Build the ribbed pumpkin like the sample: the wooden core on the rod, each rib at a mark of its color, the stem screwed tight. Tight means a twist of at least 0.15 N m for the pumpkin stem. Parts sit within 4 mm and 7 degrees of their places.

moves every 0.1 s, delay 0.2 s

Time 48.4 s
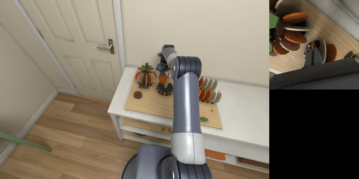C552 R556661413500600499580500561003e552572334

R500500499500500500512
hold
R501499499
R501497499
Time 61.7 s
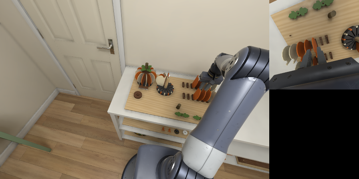C552 R618651369500600500403500523020e580548308

R500505499
hold
hold
hold
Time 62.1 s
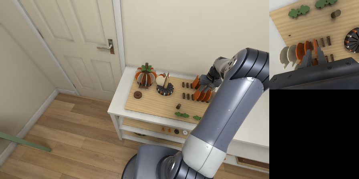C552 R618654369500600500402500522020e581549309

R499505500
R498512500
R497519501
R496522501
R496517501
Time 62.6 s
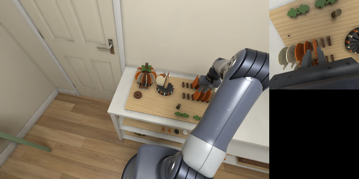C552 R618657369500600500402500522020e582551310

R497510501500500500480
R499504500
hold
R500500499
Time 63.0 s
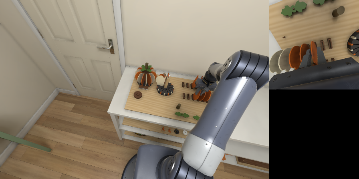C552 R616664370500600500402500522009e583554313

hold
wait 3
R499499499
R499493499
R500485499
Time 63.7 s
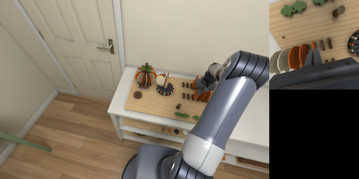C552 R616664370500600500402500522003e583554313

R500473499
R498465500501501500500
R491466501500504500500
R481473503500506500500
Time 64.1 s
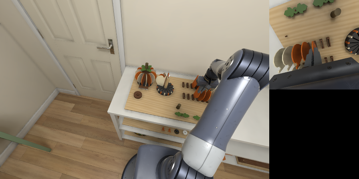C552 R616654370500600501403500522003e580549309

R467484507500511500500
R453493510500515500500
R444499512500518500500
R440499513500520501500
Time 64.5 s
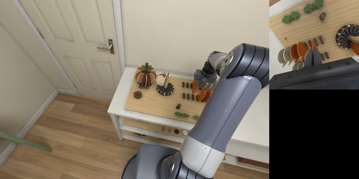C552 R603647373501600500407501537003e572544308

R439499513500520501500
R439499513501520501500
R437499513501521501500
R438499513500521501500
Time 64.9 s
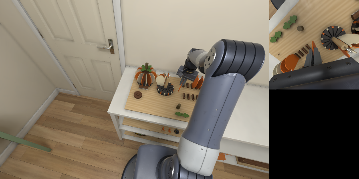C552 R577647379501600500422501563003e560543310

R441499515500522501500
R446499517500524501500
R460499520500527501500
R476499523501531501500
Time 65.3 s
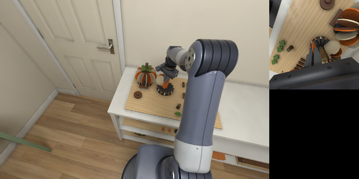C552 R551646386501600500447501585003e549545314

R494500524501530501500
R505500522500526501500
R509504517500520500500
R509507512501515500500
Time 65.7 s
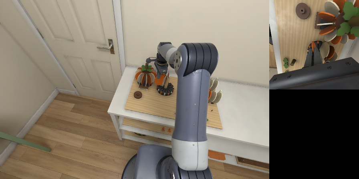C552 R546647397500600499491501600003e547552320

R506509506501509500500
R504507501
R502504499
hold
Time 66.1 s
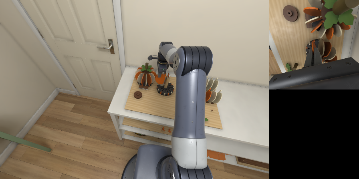C552 R548650400500600500502500600003e548555323

hold
R501499499
R502500498
R504501496500500499500
R504503497
R502504498
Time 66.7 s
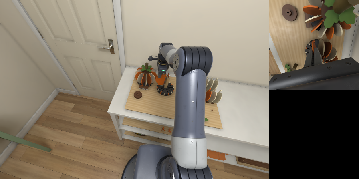C552 R549651400500600500502500600003e548555323

R501505499
R500504499
R500504499
R500504498
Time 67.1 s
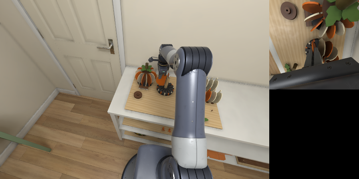C552 R550653399501600500502500600003e548556324

R501505498
R501505499
R501505499
R500504499
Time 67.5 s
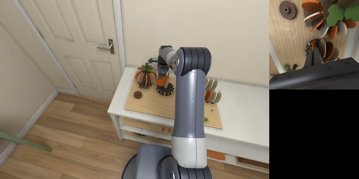C552 R550655399501600500502500600003e548557325

R500504498
R500504498
R501504499
R501505499
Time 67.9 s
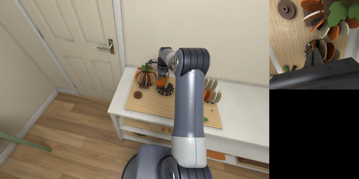C552 R550658399501600500502500600003e548558325

R501505499
R500504499
R500503499
R500503499
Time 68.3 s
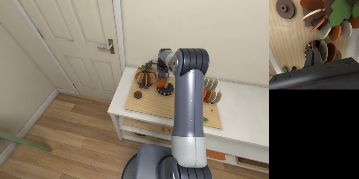C552 R550660399501600500502500600003e548559326

R501502499
R501501499
R501502499
hold
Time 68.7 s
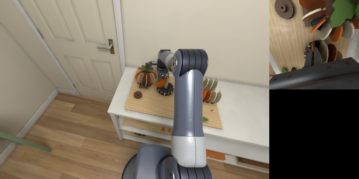C552 R550661400501600500502500600003e548560327

R500499499
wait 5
R501499498500500500512
R501498498
hold
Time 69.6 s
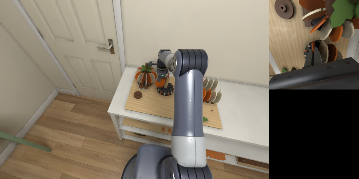C552 R550661399501600500502500600003e548560327

R500497499
R500493499
R499485499
R497472499
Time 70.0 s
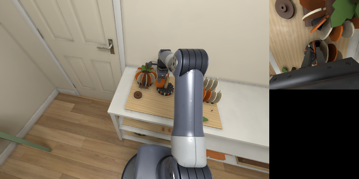C552 R550660399501600500502500600015e548559326

R497460499
R501455497500498500500
R507457495500495500505
R519469491500491500500
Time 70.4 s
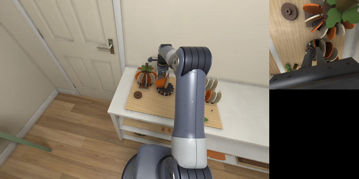C552 R549645399501600500501500600015e548553321

R531483487500487500500
R544497482500483500500
R553506479500479500500
R557510478500477500500
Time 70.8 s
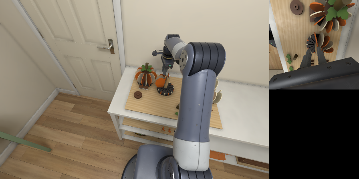C552 R561637394501600500482500598020e554547316

R557511478500477500500
R557512477500477499500
R558511477500476499500
R558511477499476499500
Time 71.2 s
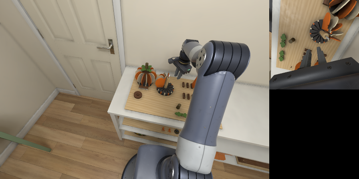C552 R582641386500600501454499589020e564546312

R558511477499477499500
R557511477500477500500
R557511477500476500500
R553511479500478499500
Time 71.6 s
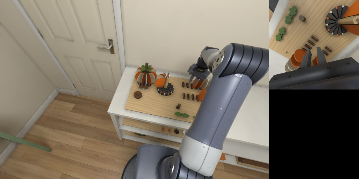C552 R607646377500600500426500567020e577548309

R551510480500479499500
R545508482500481499500
R538507484500484499500
R530506488500488499500
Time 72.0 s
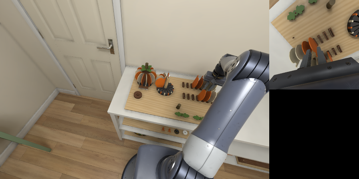C552 R629651368499600501409499541020e588552308

R523504490499491499500
R515502493499493500500
R508501496500496500500
R504500498
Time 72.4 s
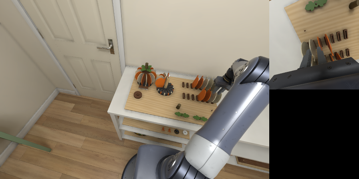C552 R642654364500600500403500525020e594556307

hold
hold
hold
R499505500
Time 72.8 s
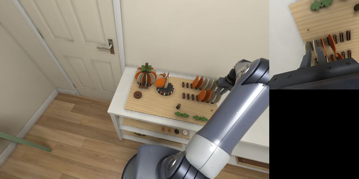C552 R643654363500600500403500522020e594556307

R499512501
R497520501
R496522502
R496517501
R497510500501500500480
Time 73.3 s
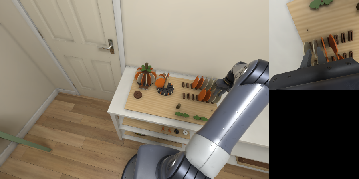C552 R643660364500600500403500522020e595560309

R499504500
hold
R500500499
hold
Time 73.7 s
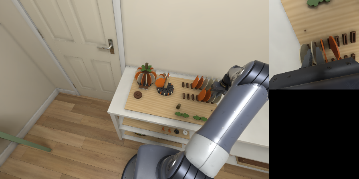C552 R642664365500600501403500522005e596561310

hold
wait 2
R499498499
R499493499
R500485500
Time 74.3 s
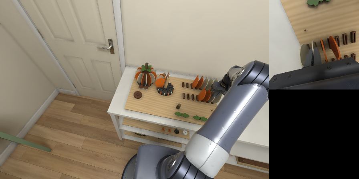C552 R642664364500600501403500522003e596561310

R500477500
R499470499
R499467497
R499462495
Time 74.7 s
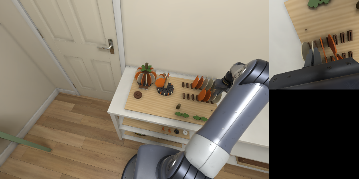C552 R642656365500600501403500522003e594557308

R498452493
R496443492
R491445493
R483451496499502500500
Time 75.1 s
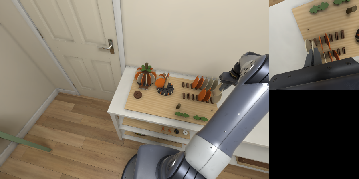C552 R641636362500600501403500522003e589548302

R469466501499504500500
R456483507500506500500
R446500512500507500500
R440511514500508500500
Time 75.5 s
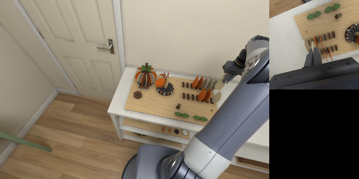C552 R629621363500600500404500528003e580540297

R439515515500508501500
R438515515501508501500
R439515515501508501500
R438516515500508501500
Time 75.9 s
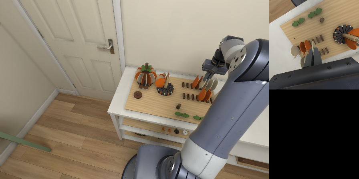C552 R603627369501600500408501539003e569537298

R438516515500508501500
R439516515500509500500
R439516516501510500500
R440517516501511501500
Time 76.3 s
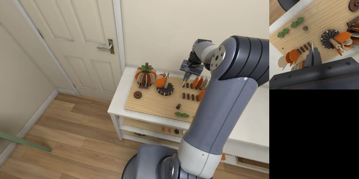C552 R577634376501600500414501550003e559537303

R448517519501517501500
R457518522500524501500
R472516522500527501500
R484514520501527501500
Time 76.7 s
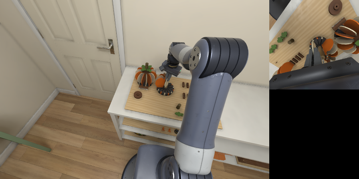C552 R554642384501600500429501570003e550542311

R494513516501522501500
R499514511500516501500
R502512505500509500500
R502509502
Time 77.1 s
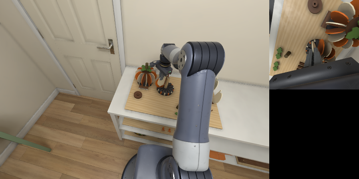C552 R550648392500600499455501589003e549549318

R502504500
hold
hold
hold
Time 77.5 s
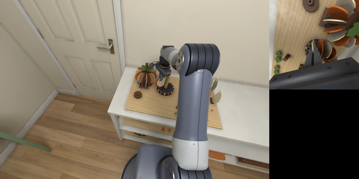C552 R550651393501600500458501591003e549551319

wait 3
R501498499
hold
R501499499
hold
R501500498
R502500497501501500500
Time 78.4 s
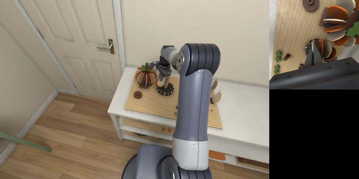C552 R550651393500600500458501591003e549551319

R504501496
R503502496501501499500
R502504498
R500504499500500500500
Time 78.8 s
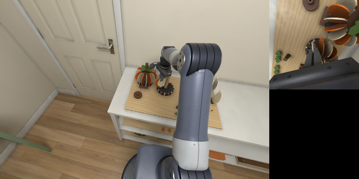C552 R551652392501600501459500591003e549550319

R500505499
R501505499
R501504498
R500504498
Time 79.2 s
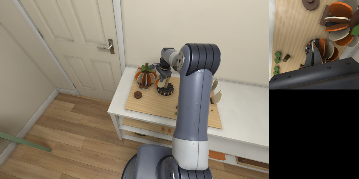C552 R551654392501600500459500591003e549551320

R500504499
R500505499
R501504499
R501504499
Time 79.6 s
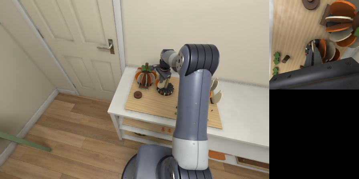C552 R551656392501600501459500591003e549552320

R501505499
R500505498
R500504498
R500504499
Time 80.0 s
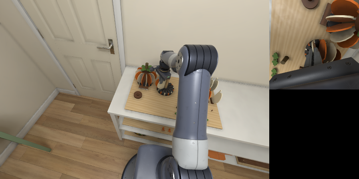C552 R551659392501600501459500591003e549553321

R501505499
R501504499
R500502499
R500502499
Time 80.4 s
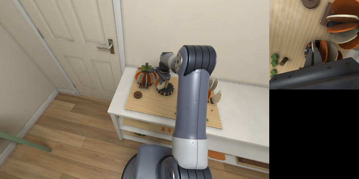C552 R551661392501600501459500591003e549554322

hold
R501501498
hold
hold
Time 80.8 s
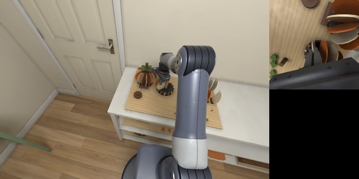C552 R551661392501600501459500591003e549554322

hold
R501500499500500500512
hold
hold
R500498499
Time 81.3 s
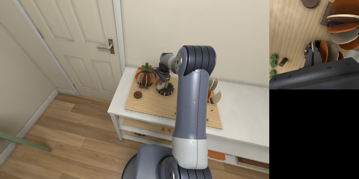C552 R551661392501600501459499591007e549554322

R499492499
R499484498
R498471497
R498460497
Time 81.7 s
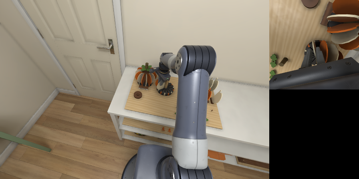C552 R551660392501600501459500591015e549553321

R502455498500498500500
R509458499500495500505
R522470500500492500500
R535483501499488500500
